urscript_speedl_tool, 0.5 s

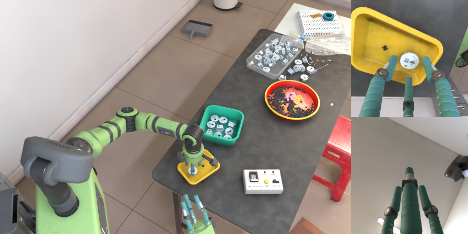R 1 1017 493, -31 -74 60, -93 36 -4, 38. L 22 1271 769, 0 100 0, -6 0 -100, 49. Camera 1323, -3 77 63, 100 4 0

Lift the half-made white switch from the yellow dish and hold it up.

speedl(in_tool([0.000, 0.000, 0.000, 0.00, 0.00, 0.00]), a=5) # right
rq_move(159) # right
speedl(in_tool([-0.001, 0.000, 0.030, 0.00, 0.00, 0.00]), a=5) # left
rq_move(132) # left
